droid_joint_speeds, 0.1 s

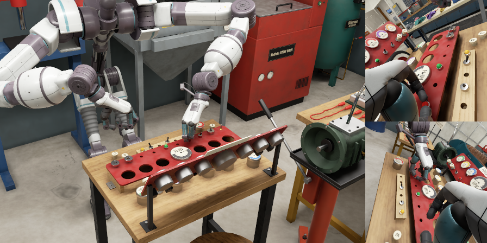R joints 87 54 -52 114 86 -71 -13, 664 -159 981, 0 0 -100, 42 91 0, 15, tips 24 33 133, 26 83 136, 9 54 93. L joints 131 52 -123 115 63 -26 33, 697 128 874, 8 -6 -100, -69 72 -9, 4, tips 25 -40 134, 27 -72 136, 9 -56 79. Torso joints 419. Base. Camera 1917 -584 1806, -75 42 -51, 47 88 3

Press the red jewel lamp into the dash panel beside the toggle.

[0.00, 0.00, 0.00, 0.00, 0.00, 0.00, 0.00, 0.87, 0.000, 0.000, 0.000, 0.000, 0.000, 0.000, 0.000, 0.000, 0.000, 0.00, 0.00, 0.00, 0.00, 0.00, 0.00, 0.00, 1.00, 0.000, 0.000, 0.000, 0.000, 0.000, 0.000, 0.000, 0.000, 0.000, 0.000, 0.000, 0.000, 0.00]
